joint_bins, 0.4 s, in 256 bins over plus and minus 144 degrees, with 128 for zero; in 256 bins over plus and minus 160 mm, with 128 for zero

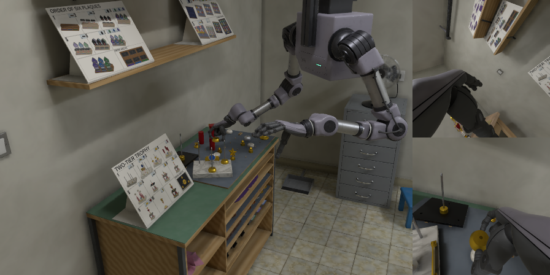R joints -21 27 83 -12 -35 93, 354 -512 118, 28 16 -95, 47 -88 -1, 23, tips 15 21 109, 23 73 109, 5 45 63, -12 43 56, -28 40 51. L joints -30 12 136 0 -20 0, 420 286 427, 76 4 -65, -65 20 -73, 96, tips 15 12 123, 26 -105 124, 5 -106 125, -16 -106 122, -40 -102 103. Torso joints 681. Base. Camera 964 1413 975, -25 -89 -38, -96 29 -4

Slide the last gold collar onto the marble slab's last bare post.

132 129 132 143 128 104 21 128 128 128 128 128 128 128 128 128 128 128 128 128 128 128 128 128 128 128 128 128 255 128 128 128 128 128 128 128 128 128 128 128 128 128 128 128 128 128 128 128
